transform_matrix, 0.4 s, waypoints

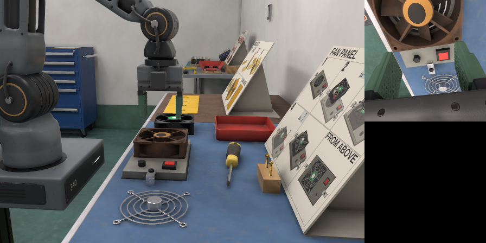R 393 -34 121, 0 0 -100, 100 2 0, 68. Base. Camera 503 -768 288, -8 97 -25, 100 9 1
matrix: -0.016 1.000 -0.001 0.393 1.000 0.016 0.002 -0.034 0.002 -0.001 -1.000 0.121; gripper: 0.068
base: 0.000 0.000 0.000

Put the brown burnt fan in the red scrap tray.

matrix: -0.017 1.000 -0.001 0.389 1.000 0.017 0.004 0.002 0.004 -0.001 -1.000 0.077; gripper: 0.058
